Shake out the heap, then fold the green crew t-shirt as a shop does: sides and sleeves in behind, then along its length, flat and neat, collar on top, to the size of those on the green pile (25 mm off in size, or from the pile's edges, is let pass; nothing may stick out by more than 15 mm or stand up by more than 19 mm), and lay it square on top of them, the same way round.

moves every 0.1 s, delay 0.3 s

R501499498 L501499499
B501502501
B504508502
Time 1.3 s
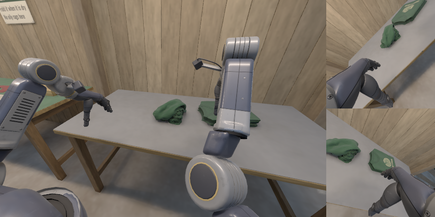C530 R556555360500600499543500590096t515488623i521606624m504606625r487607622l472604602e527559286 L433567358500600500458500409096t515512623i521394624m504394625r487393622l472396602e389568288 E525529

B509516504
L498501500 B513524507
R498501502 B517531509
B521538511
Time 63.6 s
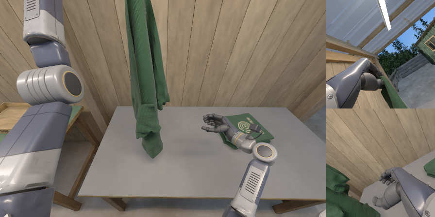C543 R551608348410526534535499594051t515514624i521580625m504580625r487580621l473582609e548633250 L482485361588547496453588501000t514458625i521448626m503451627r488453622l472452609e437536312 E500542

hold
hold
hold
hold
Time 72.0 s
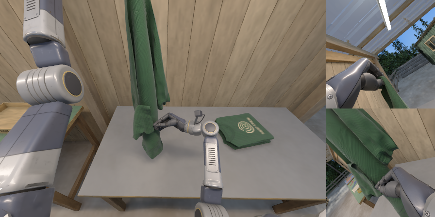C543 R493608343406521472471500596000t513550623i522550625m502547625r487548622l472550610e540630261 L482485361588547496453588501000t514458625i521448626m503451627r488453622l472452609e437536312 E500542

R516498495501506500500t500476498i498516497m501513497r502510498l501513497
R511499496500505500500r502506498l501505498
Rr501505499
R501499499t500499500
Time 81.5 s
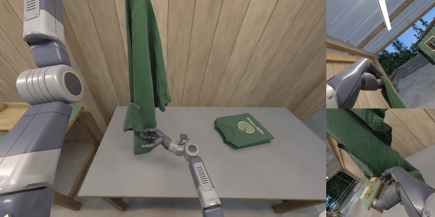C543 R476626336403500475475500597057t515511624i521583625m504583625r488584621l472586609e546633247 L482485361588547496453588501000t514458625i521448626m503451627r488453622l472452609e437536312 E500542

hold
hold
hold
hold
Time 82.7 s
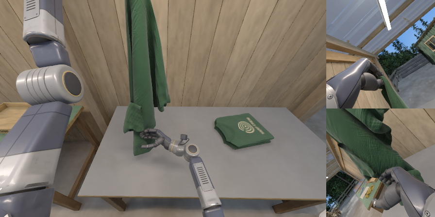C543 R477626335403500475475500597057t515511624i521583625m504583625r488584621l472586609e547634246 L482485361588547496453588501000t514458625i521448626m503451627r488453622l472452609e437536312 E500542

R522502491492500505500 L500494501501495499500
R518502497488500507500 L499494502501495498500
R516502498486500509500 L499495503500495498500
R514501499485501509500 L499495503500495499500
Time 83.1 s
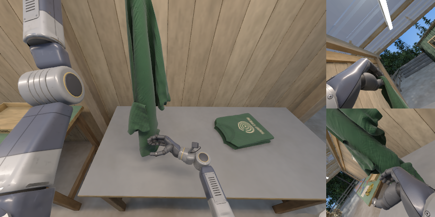C543 R488628327403498476476502597056t515511624i521583625m504582625r488583621l472585609e554634237 L482484362589546500454589500000t514458625i521448626m503451627r488453622l472452609e436537312 E500542

R514501498485501509500 L500495501500496499500
R514500498486501509500 L500494500501496498500
R513500499485501509500 L500494500501495498500
R511500500485500509500 L500494501500495499500
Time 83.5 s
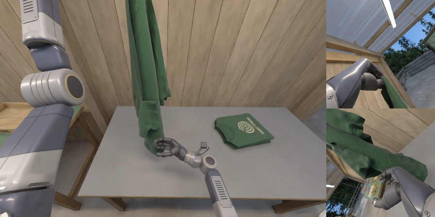C543 R495628326404481479475519595056t515511624i521583625m504582625r488583621l472585609e556634234 L482481365590544507456590497000t514458625i521448626m503451627r488453622l472452609e436538313 E500542

R510500500486500509500 L500495502500495499500
R510500500486501509500 L499494502501496499500
R510499500485501509500 L499494502501496498500
R509498501485501509500e506499497 L500494501500495498500
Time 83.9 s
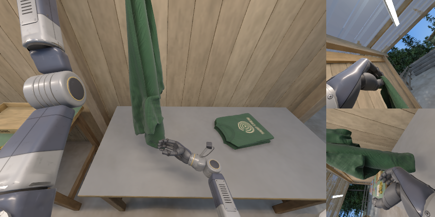C543 R501628327408464486473537589056t515511624i521583625m504582625r488583621l472585609e557633232 L481479366590542514459591494000t514458625i521448626m503451627r488453622l472452609e436540313 E500542

R507497502485501509500 L500495501500495499500e496503500
R506497503485501509500 L500494501501496499500
R507496504486501509500 L499494502501495498500
R506495504486501509500 L500495502500495498500
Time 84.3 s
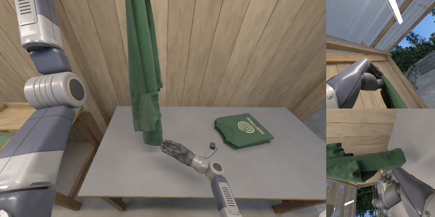C543 R505627328413450498468552579056t515511624i521583625m504582625r488583621l472585609e559633229 L481477368590540520461592492000t514458625i521448626m503451627r488453622l472452609e436541313 E500542

R505495505485501509500 L500495502500496499500
R504494506485501509500 L500494502500496499500
R503493507485501509500 L500494501501495498500
R502493508486500509500 L500494501501495498500
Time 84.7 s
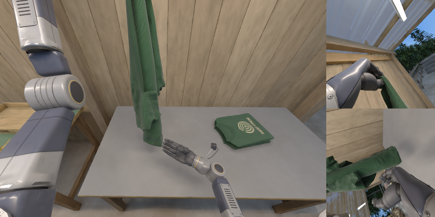C543 R508625331421440511461564567056t515511624i521583625m504582625r488583621l472585609e560632228 L480475370589538527464593490000t514458625i521448626m503451627r488453622l472452609e435542314 E500542

R501492509486500508500 L500495501500496499500
R501491510487501507500 L500495501500496499500
R501491509489501507500 L500495501501496499500
R500493506491501506500 L500496500501497499500
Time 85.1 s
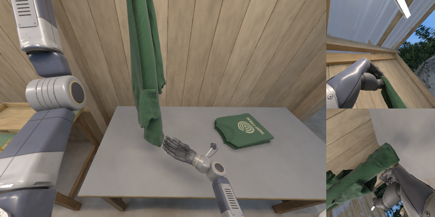C543 R510622335430434527452571551056t515511624i521583625m504582625r488583621l472585609e560632228 L480472372587535533467593488000t514458625i521448626m503451627r488453622l472452609e435543314 E500542

R500495504494501504500 L500497499500498499500
R500498501497500502500
R501499500
hold
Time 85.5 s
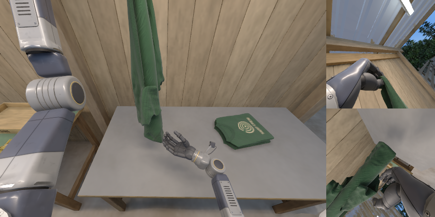C543 R511619340437433540445574539056t515511624i521583625m504582625r488583621l472585609e559633229 L480471373586534538468594487000t514458625i521448626m503451627r488453622l472452609e435543314 E500542

hold
hold
hold
hold
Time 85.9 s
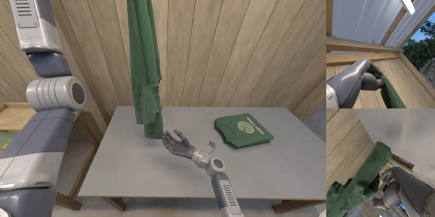C543 R511619341439433542444574537056t515511624i521583625m504582625r488583621l472585609e559633230 L480470374586534539469594486000t514458625i521448626m503451627r488453622l472452609e435543314 E500542

hold
hold
hold
hold
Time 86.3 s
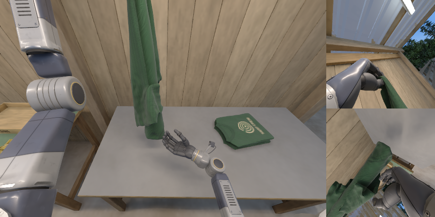C543 R511619341439433542444574537056t515511624i521583625m504582625r488583621l472585609e559633230 L480470374586534539469594486000t514458625i521448626m503451627r488453622l472452609e435543314 E500542

hold
hold
hold
hold
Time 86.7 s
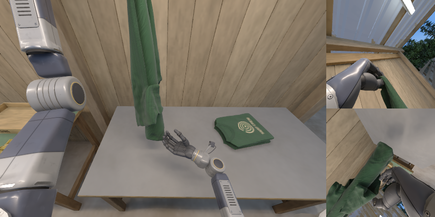C543 R511619341439433541444574537056t515511624i521583625m504582625r488583621l472585609e559633230 L480470374586534539469594486000t514458625i521448626m503451627r488453622l472452609e435543314 E500542

hold
hold
hold
hold
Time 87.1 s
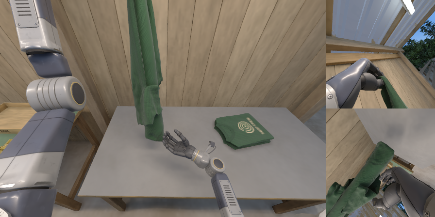C543 R511619341439433541444574537056t515511624i521583625m504582625r488583621l472585609e559633230 L480470374586534539469594486000t514458625i521448626m503451627r488453622l472452609e435543314 E500542

hold
hold
hold
hold
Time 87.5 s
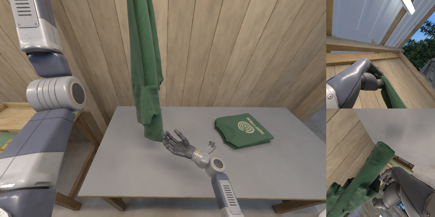C543 R511619341439433541444574537056t515511624i521583625m504582625r488583621l472585609e559633230 L480470374586534539469594486000t514458625i521448626m503451627r488453622l472452609e435543314 E500542

hold
hold
hold
hold
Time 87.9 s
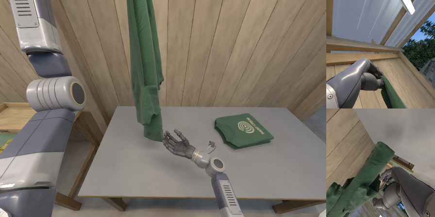C543 R511619341439433541444574537056t515511624i521583625m504582625r488583621l472585609e559633230 L480470374586534539469594486000t514458625i521448626m503451627r488453622l472452609e435543314 E500542

hold
hold
hold
hold
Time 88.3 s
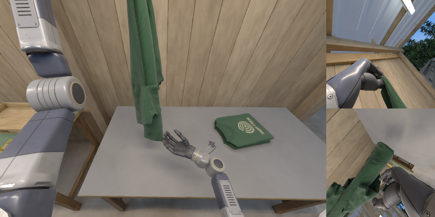C543 R511619341439433541444574537056t515511624i521583625m504582625r488583621l472585609e559633230 L480470374586534539469594486000t514458625i521448626m503451627r488453622l472452609e435543314 E500542

hold
hold
hold
hold
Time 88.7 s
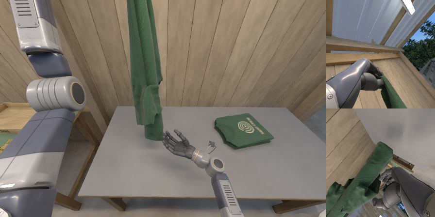C543 R511619341439433541444574537056t515511624i521583625m504582625r488583621l472585609e559633230 L480470374586534539469594486000t514458625i521448626m503451627r488453622l472452609e435543314 E500542

hold
hold
hold
hold
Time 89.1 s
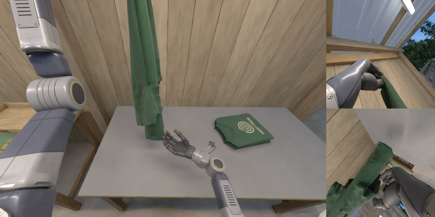C543 R511619341439433541444574537056t515511624i521583625m504582625r488583621l472585609e559633230 L480470374586534539469594486000t514458625i521448626m503451627r488453622l472452609e435543314 E500542

R497497504501498500500t500494500i500506500m500506500r500506500l501503500
R494494510501496501500
R491490517501494502500
R488487520501492502500
R486483520502491502500
R485481518502491502500
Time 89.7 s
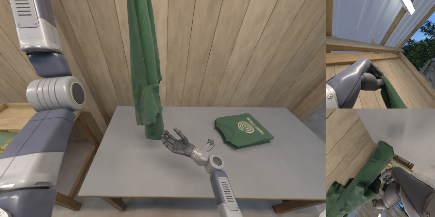C543 R509617343438432539442573536065t515507624i521587625m504587625r488588622l473587609e556634234 L480470374586534539469594486000t514458625i521448626m503451627r488453622l472452609e434543314 E500542

R484480515501494502500
R483479511500496501500
R483477507
R484477505
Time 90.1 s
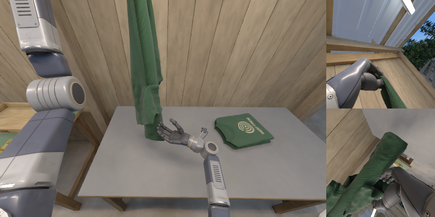C543 R503610352436429529435570530068t515506624i521589625m504588625r488589621l473588609e544633249 L480471374586534539469594486000t514458625i521448626m503451627r488453622l472452609e435543313 E500542

R487481503 L501499498
R491487501
R495493500
hold
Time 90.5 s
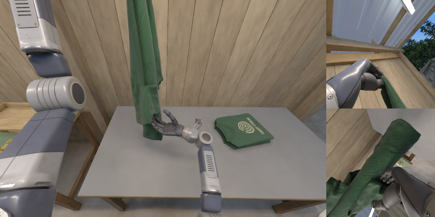C543 R496601356435428527434570527068t515506624i521589625m504588625r488589621l473588609e540631256 L480470373586534539469594486000t514458625i521448626m503451627r488453622l472452609e435543314 E500542

R501499498
hold
hold
hold
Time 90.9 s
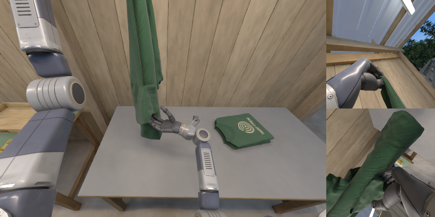C543 R493598357435429527434570527068t515506624i521589625m504588625r488589621l473588609e539631257 L480470373586534539469594486000t514458625i521448626m503451627r488453622l472452609e435543314 E500542

hold
hold
hold
hold
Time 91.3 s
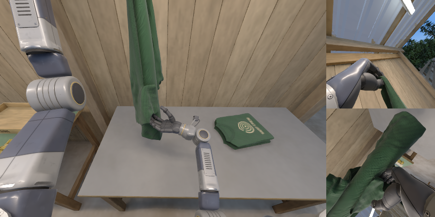C543 R493597357435429527434570527068t515506624i521589625m504588625r488589621l473588609e539631257 L480470373586534539469594486000t514458625i521448626m503451627r488453622l472452609e435543314 E500542

hold
hold
hold
hold
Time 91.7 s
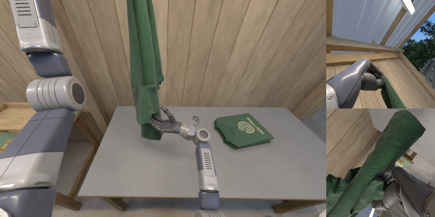C543 R493598357435429527434570527068t515506624i521589625m504588625r488589621l473588609e539631257 L480470373586534539469594486000t514458625i521448626m503451627r488453622l472452609e435543314 E500542

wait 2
Rt500506500i500494500m500495500r500495500l499494500
R500499499
R499498499t500506500i500494500m500495500r500495500l499495500
R498497499t500505500i500495500m500495500r500495500l500495500
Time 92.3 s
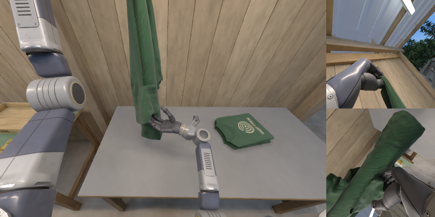C543 R493598357435429527434570527068t515506624i521589625m504588625r488589621l473588609e539631257 L480470373586534539469594486000t514458625i521448626m503451627r488453622l472452609e435543314 E500542

R497497500t500504500i500495500m500495500r500495500l500494500
R497497500t500504500i500495500m500495500r500495500l500495500
R498497500t500504500i500495500m500495500r500495500l500495500
R498496499t500504500i500495500m500495500r500495500l500495500
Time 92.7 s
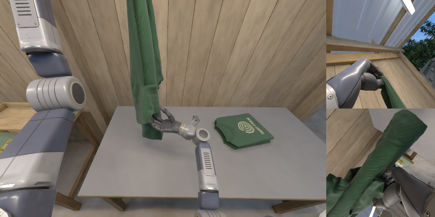C543 R492597357435429527434570527054t515513624i521581625m504582625r488583621l472580609e539631258 L480470373586534539469594486000t514458625i521448626m503451627r488453622l472452609e435543314 E500542

R498496499t500504500i500496500m500495500r500495500l500495500
R497497500t500504500i500496500m500495500r500495500l500495500
R498497500t500504500i500496500m500495500r500495500l500495500
R498497499t500504500i500496500m500495500r500495500l500495500
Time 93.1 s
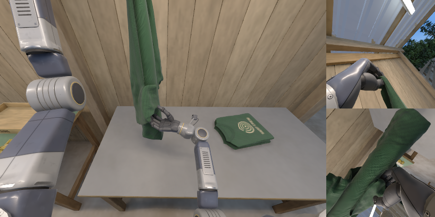C543 R491596357435429527434570527043t515517624i521575625m504575625r488576622l472573609e538630258 L480470373586534539469594486000t514458625i521448626m503451627r488453622l472452609e435543314 E500542

Rt500504500i500496500m500495500r500495500l500495500
R499498499t500504500i500496500m500495500r500495500l500495500
Rt500505500i500496500m500495500r500495500l500495500
Rt500505500i501496500m500495500r500495500l500495500
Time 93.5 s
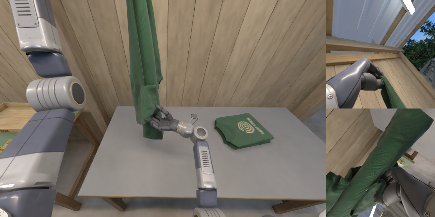C543 R490595358435429527434570527032t515522624i521570625m504569625r488570622l472567609e538630259 L480470373586534539469594486000t514458625i521448626m503451627r488453622l472452609e435543314 E500542

Rt500505500i501496500m500495500r500495500l500495500
Rt500505500i500496500m500495500r500495500l500495500
Rt500505500i500496500m500495500r500495500l500495500
Rt500505500i500496500m500495500r500495500l500495500
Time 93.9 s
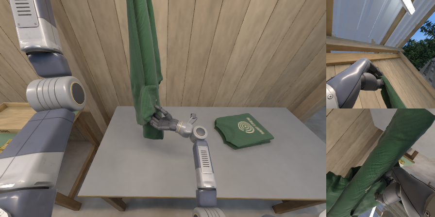C543 R489594358435429527434570527021t515528624i521565625m504562625r488563622l472560609e538630259 L480470373586534539469594486000t514458625i521448626m503451627r488453622l472452609e435543314 E500542

Rt500505500i500496500m500495500r500495500l500495500
Rt500505500i500496500m500495500r500495500l500495500
Rt500505500i500496500m500495500r500495500
Rt500505500i500495500m500494500r500495500
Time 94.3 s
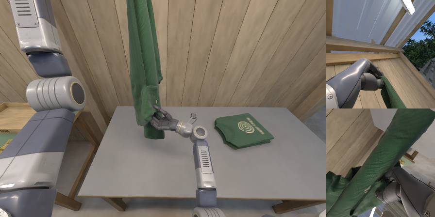C543 R489595358435429527434570527009t515534624i521560625m504556625r488557622l472554609e538630259 L480470373586534539469594486000t514458625i521448626m503451627r488453622l472452609e435543314 E500542

Rt500506500i500495500r500495500
Rt500508499i500494500m500495499
Rt500504499i500493499
Rt500506498i499495499
